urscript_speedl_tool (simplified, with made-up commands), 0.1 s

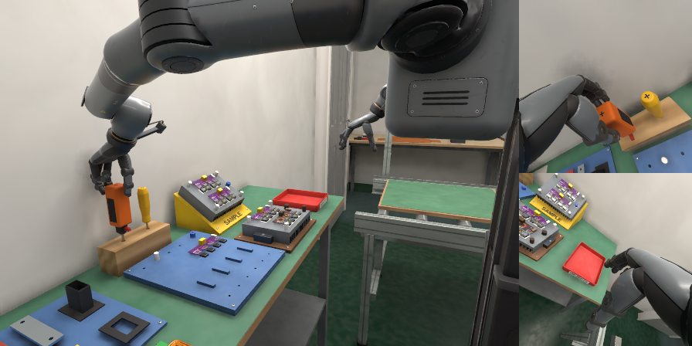R 365 184 1119, -1 100 0, -85 -1 52, 96, tips 17 -13 122, 29 106 123, 6 107 125, -18 107 121. L -373 215 739, 0 100 1, 92 1 -40, 57, tips 17 -10 124, 27 -83 125, 6 -83 125, -13 -40 67. Base. Camera 414, -1 24 97, 100 2 0

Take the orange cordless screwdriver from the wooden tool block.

right: speedl(in_tool([0.000, 0.000, 0.000, 0.00, 0.00, 0.00]), a=5)
right: rq_move(0)
right: set_thumb([0.000, 0.000, 0.000])
right: set_index([0.000, 0.000, 0.000])
right: set_middle([0.000, 0.000, 0.000])
right: set_ring([0.000, 0.000, 0.000])
left: speedl(in_tool([-0.002, 0.000, 0.054, 0.00, 0.00, 0.00]), a=5)
left: rq_move(104)
left: set_thumb([0.000, 0.000, 0.000])
left: set_index([0.000, 0.000, 0.000])
left: set_middle([0.000, 0.000, 0.000])
left: set_ring([0.000, 0.000, 0.000])
set_base([0.000, 0.000, 0.00])
